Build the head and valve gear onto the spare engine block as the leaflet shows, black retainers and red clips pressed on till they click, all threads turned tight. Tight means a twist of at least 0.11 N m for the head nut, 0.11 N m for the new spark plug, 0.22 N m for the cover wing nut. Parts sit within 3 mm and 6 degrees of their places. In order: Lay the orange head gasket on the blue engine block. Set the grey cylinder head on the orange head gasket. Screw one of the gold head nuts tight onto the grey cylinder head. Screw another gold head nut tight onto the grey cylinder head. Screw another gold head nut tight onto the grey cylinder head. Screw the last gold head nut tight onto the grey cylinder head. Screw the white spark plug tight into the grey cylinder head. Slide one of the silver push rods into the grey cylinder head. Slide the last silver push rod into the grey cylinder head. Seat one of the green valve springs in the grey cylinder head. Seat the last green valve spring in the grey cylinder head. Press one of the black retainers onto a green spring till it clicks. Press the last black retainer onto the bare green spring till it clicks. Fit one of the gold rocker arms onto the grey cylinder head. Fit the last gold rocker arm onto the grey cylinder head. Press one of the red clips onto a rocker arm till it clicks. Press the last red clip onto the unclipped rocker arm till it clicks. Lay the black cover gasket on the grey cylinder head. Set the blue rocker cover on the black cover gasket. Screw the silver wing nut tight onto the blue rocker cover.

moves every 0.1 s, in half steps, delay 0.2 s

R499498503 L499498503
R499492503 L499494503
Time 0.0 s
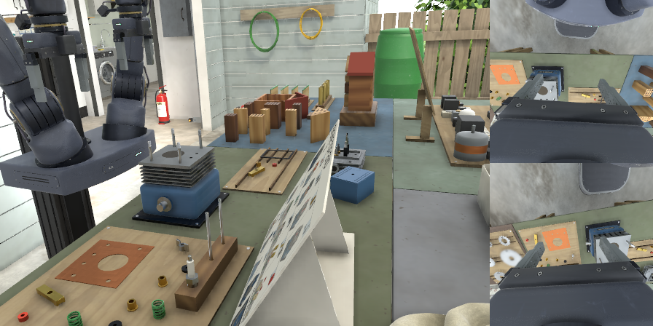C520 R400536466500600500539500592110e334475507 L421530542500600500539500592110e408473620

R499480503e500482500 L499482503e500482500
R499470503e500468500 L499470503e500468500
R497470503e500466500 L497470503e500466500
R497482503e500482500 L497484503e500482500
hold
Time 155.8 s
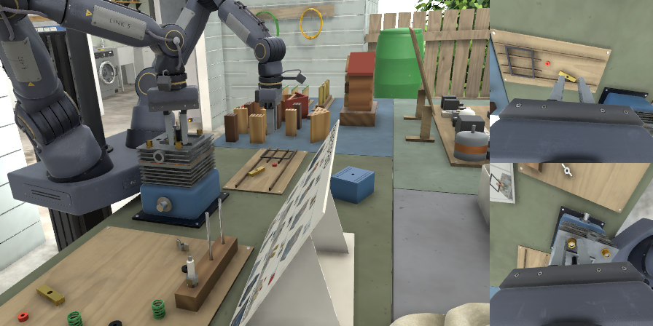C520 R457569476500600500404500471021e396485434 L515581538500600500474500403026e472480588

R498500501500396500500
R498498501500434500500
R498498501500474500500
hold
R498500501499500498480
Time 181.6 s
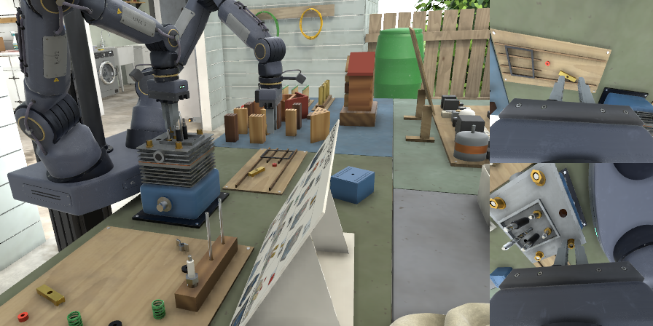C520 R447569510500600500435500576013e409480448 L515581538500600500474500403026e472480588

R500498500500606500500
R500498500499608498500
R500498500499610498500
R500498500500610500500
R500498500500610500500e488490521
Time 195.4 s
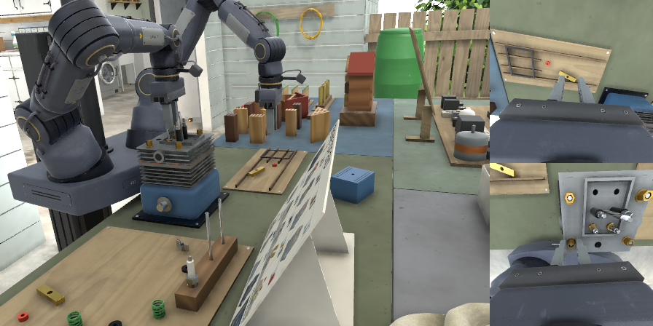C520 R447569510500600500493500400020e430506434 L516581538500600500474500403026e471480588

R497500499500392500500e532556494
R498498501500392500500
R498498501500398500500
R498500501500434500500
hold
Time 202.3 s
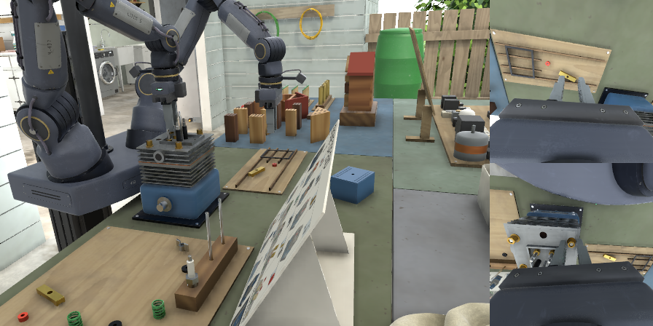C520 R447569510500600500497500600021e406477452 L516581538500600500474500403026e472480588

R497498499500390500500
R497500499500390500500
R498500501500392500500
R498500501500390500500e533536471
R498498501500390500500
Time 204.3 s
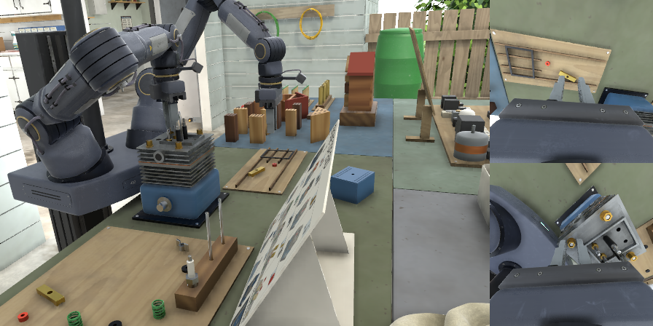C520 R447569510500600500572500431021e438519433 L515581538500600500474500403026e472480588

hold
R498498501500500500480
hold
hold
hold
hold
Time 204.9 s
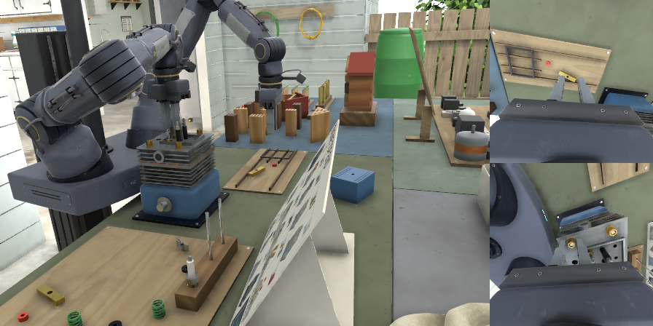C520 R447569510500600500584500446021e438520433 L515581538500600500474500403026e472480588

hold
R497500499500508500500
R497500499500546500500e489486496
R497500499499588498500
R497500499499612498500e471452500
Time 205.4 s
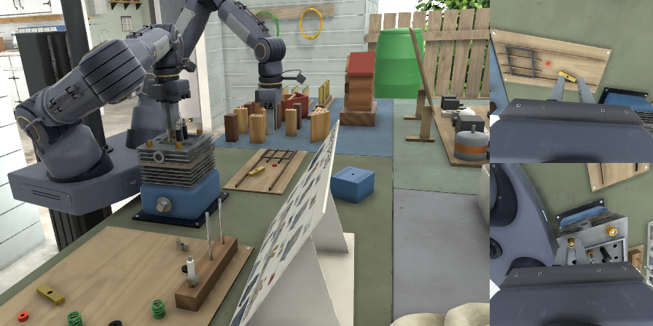C520 R447569510500600500581500442013e438519433 L515581538500600500474500403026e472480588

R497500499500616500500
R497500499500616500500
R497500499500616500500e465446510
R497500499500616500500
R497500499498616501500e467448515
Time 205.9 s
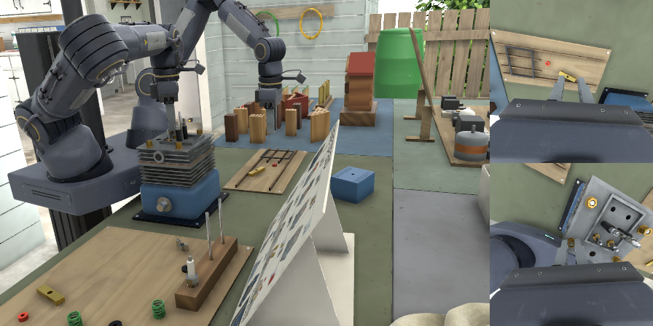C520 R447569510500600500497500400013e429505434 L515581538500600500474500403026e472480588

R497500499498614501500
R497500499498614501500e466452522
R498500501499614498500
R498500501497616499500e466456527
R498500501500616500500
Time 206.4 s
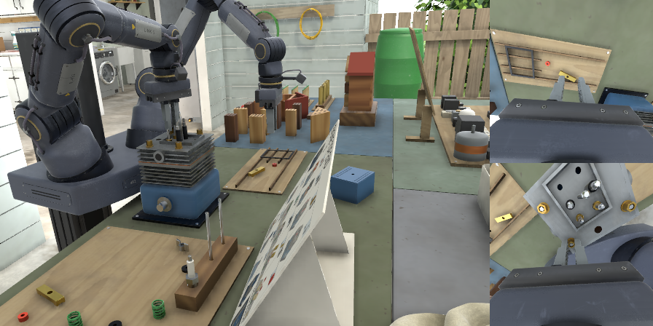C520 R447569510499600500412500453013e420492439 L515581539500600500474500403026e472480588

R498500501500616500500
R498500501500616500500e470464530
R498500501500614500500
R498500501500618500500
R498500501500618500500e476472529
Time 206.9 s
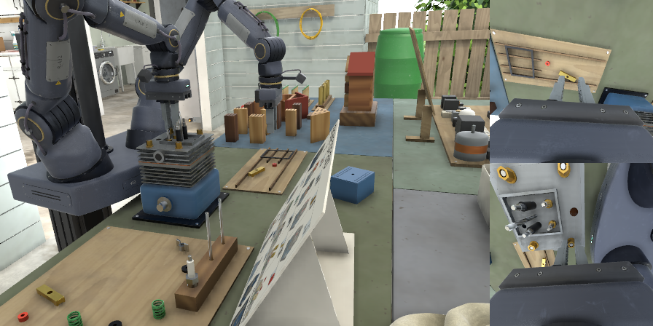C520 R447569510500600500414500551013e411482446 L515581538500600500474500403026e472480588

R498500501499614498500
R497500499500614500500
R497500499500616500500
R497500499500614500500e486486522
R497500499498614501500
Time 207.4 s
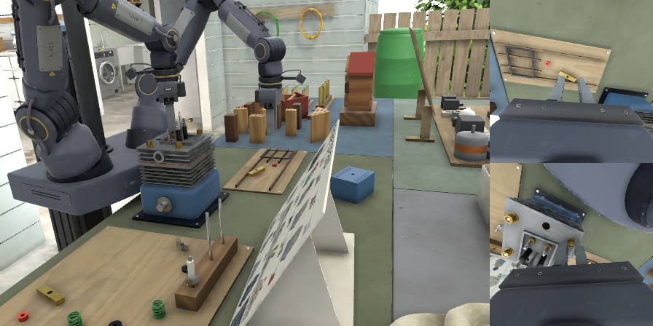C520 R447569510500600501503499600013e404475454 L515581538500600500474500403026e472480588

R497500499498610501500
R497500499500568500500
R497500499499528498500
hold
hold
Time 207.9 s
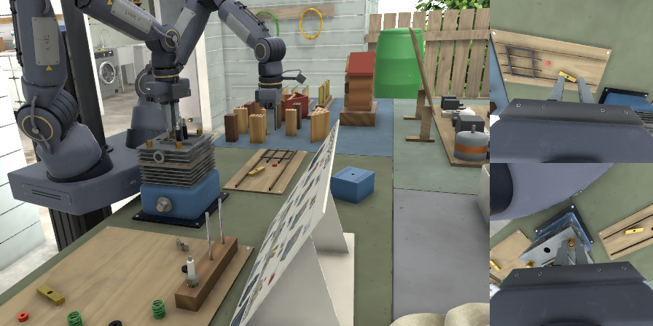C520 R447569510500600500574500567013e402473458 L515581539500600500474500403026e472480588

R497498499500516500500
R497498499500530500500
R497498499500524500500
hold
hold
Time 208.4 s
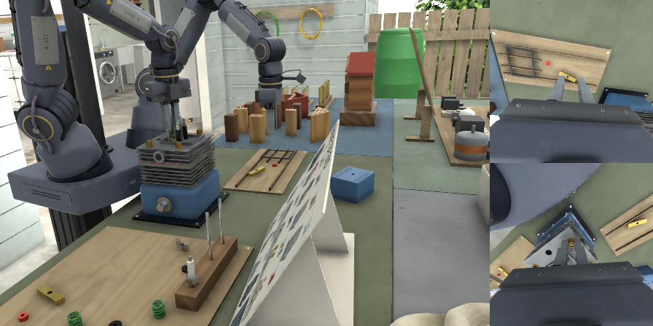C520 R447569510500600500582500557014e401472459 L516581539500600500474500403026e472480588

hold
hold
R497498499500516500500
R497498499500530500500
R497498499500524500500
R497500499500510500500
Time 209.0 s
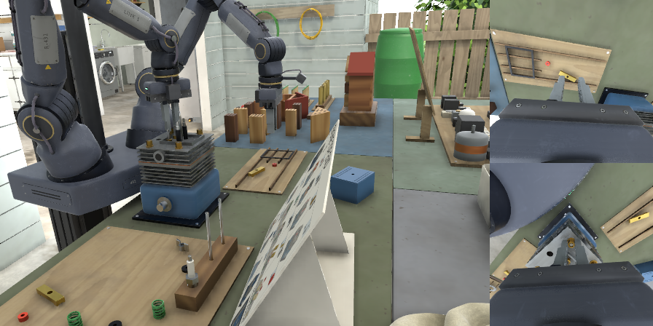C520 R447569510500600500587500550014e401472460 L516581539500600500474500403026e472480588

hold
hold
R498500501500500500510
R498500501500500500508
hold
hold
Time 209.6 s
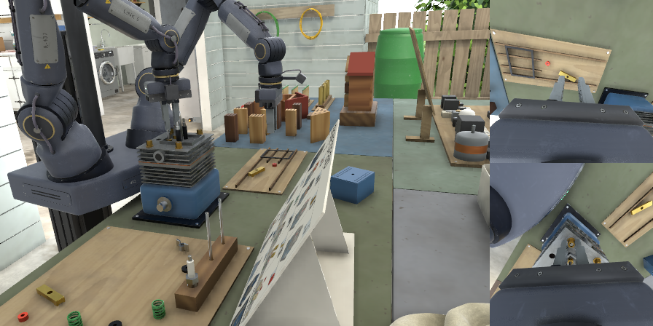C520 R447569510500600500590500543014e401472460 L515581538500600500474500403026e472480588

R497498499
hold
R497486499500498500500
R497464497500492500500
R494446478500482500500
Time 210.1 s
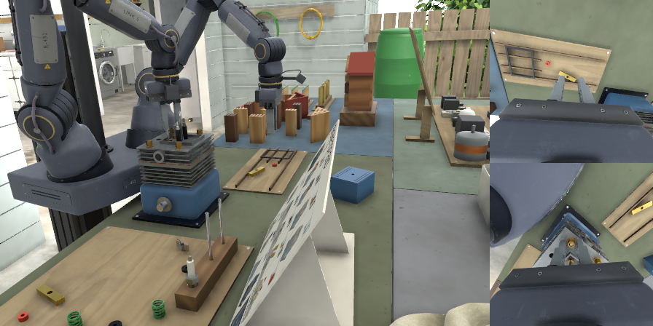C520 R447568510500600500590500544022e400472460 L515581538500600500474500403026e472480588

R491440451500472500500
R489448428500464500500
R490464412500462500500
R493480404500460500500
R496490401498460501500
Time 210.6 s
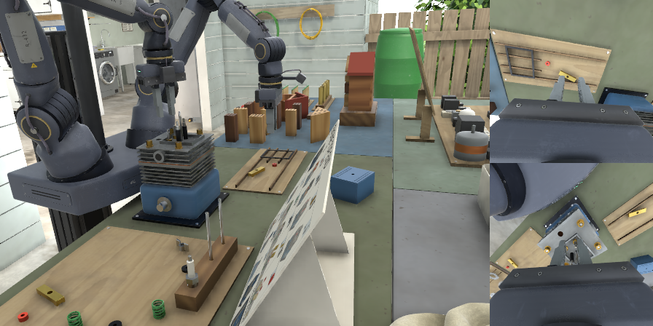C520 R446555496500600501576500565022e384470456 L515581538500600500474500403026e472480588

R499498399498460501503
R503504402499460498500
R507510400499458498504
R507512402498460501500
R511514405498460501500
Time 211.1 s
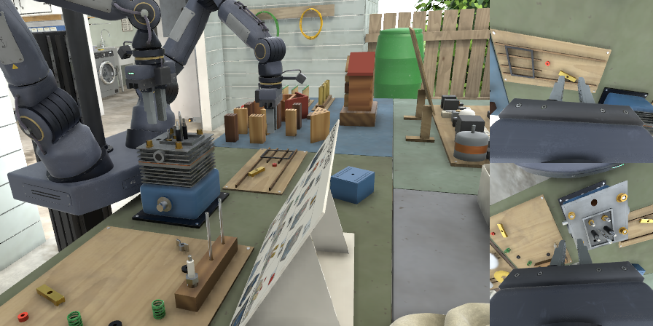C520 R447555470501600501548499588026e374471455 L515581538500600500474500403026e472480588

R515518403500460500500
R515522403499460498504
R516524407497460499500
R520524409497460499500e530520460
R524526409500460500500
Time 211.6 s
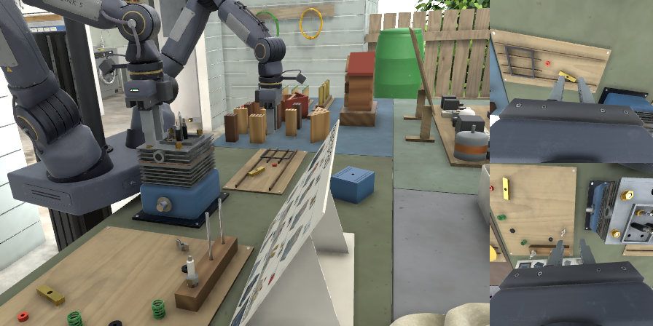C520 R451560445500600500514500599030e378472450 L515581538500600500474500403026e472480588

R526530409500460500504
R528532412497460499500
R529532416497462499500
R532534417499462498500
R536540415500460500500
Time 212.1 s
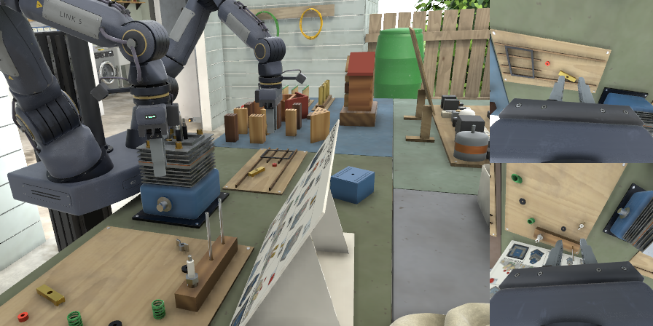C520 R458568422500600500479500598034e388480438 L515581538500600500474500403026e472480588

R536544420500460500500
R536548426497460499500
R539554431499460498500
R532556445499464498500
R522550468499472498500
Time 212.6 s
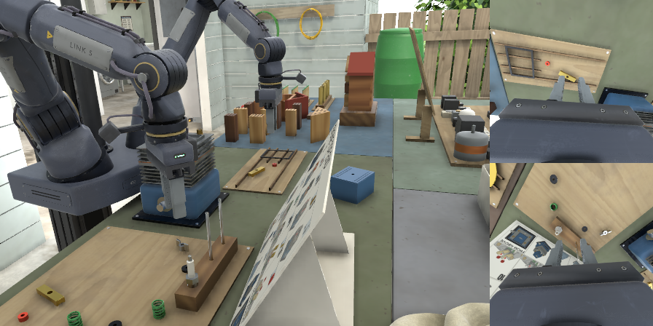C520 R468581401499600501446499584034e399494425 L515581538500600500474500403026e472480588

R511536486497482499500
R505520496
R500508500
R499504503
R499502503
